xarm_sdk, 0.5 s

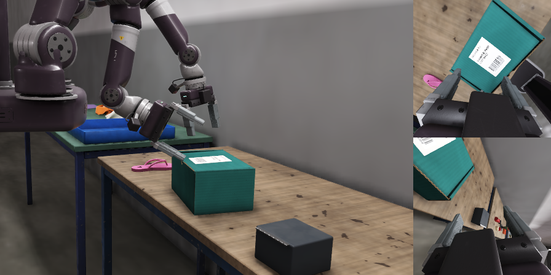R 402 -159 999, 82 -35 -45, 41 -19 89, 94. L 500 40 995, 21 -7 -98, -88 -44 -16, 94. Base. Camera 104 -1220 1204, 30 94 -18, 95 -30 3
right.set_servo_cartesian([402.2, -159.5, 999.4, 116.7, -0.6, 66.3])
right.set_gripper_position(850)
left.set_servo_cartesian([499.8, 39.9, 995.5, -170.8, -8.6, -65.1])
left.set_gripper_position(847)
base.move(0.0, 0.0, 0.0)

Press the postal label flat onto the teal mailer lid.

right.set_servo_cartesian([402.3, -159.3, 999.3, 116.7, -0.6, 66.3])
left.set_servo_cartesian([506.4, 63.0, 1010.8, -170.4, -7.9, -65.2])
base.move(0.1, 0.0, 0.0)
